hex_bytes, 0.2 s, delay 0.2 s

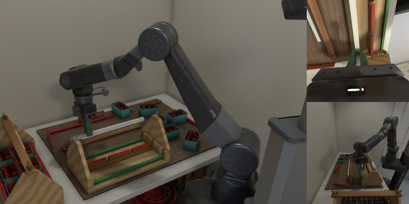R -215 692 1084, 12 98 -18, 55 -22 -80, 12. Base. Camera 834, 2 45 89, 100 -5 0

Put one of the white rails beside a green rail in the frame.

7FF80480A800800800F05800800800
